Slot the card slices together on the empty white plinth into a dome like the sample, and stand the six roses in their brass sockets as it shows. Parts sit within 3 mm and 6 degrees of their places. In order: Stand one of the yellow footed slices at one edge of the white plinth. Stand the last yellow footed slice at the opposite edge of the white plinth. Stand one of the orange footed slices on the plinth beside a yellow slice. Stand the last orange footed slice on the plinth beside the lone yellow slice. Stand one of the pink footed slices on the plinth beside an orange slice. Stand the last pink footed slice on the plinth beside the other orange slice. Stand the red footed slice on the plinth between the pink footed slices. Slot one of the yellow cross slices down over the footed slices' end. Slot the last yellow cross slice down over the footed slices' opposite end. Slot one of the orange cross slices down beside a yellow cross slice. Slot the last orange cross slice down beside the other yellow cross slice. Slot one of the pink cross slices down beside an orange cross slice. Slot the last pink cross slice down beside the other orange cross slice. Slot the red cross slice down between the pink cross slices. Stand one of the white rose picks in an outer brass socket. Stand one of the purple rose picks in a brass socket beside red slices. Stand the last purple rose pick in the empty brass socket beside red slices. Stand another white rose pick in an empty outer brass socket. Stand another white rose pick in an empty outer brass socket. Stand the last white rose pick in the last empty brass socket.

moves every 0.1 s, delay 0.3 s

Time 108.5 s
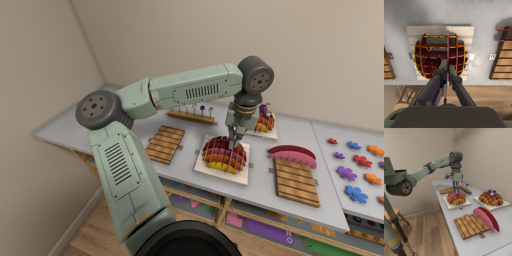C544 R533599335500600500595500469001e446555319

R500500500499500500510
hold
R500499500
R500495500
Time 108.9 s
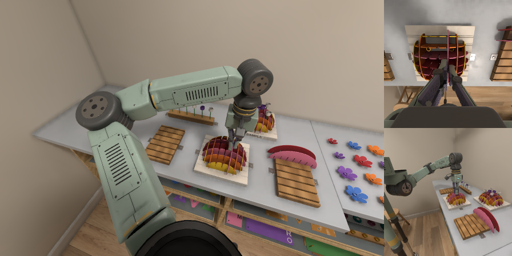C544 R533600335500600500595500469001e446555319

R500491500500500500505
R500491500
R500494500500497500500
R500498500500479500500
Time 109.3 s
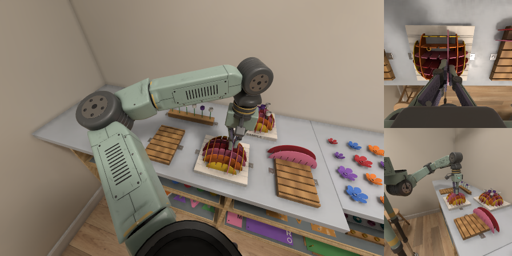C544 R533598335500600500595500469001e446555319

R500499500500458500500
R500500500500448500500
R500500500500446500500
R500500500500447500500
